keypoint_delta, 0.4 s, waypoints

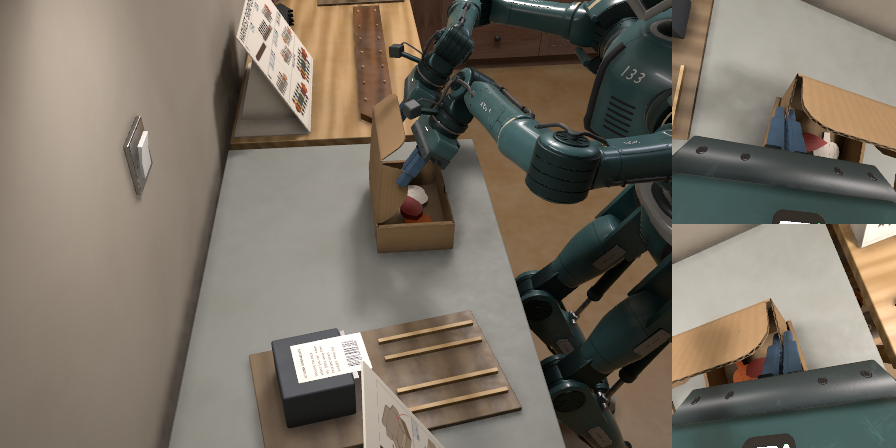R 81 760 1285, -56 83 5, 10 1 99, 2. L 88 758 1086, -57 82 -7, -12 0 99, 2. Base. Camera 927, -3 62 78, 100 5 0

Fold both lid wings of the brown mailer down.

R542543499447452507446453498 L541542501448451496447452505 B500500500
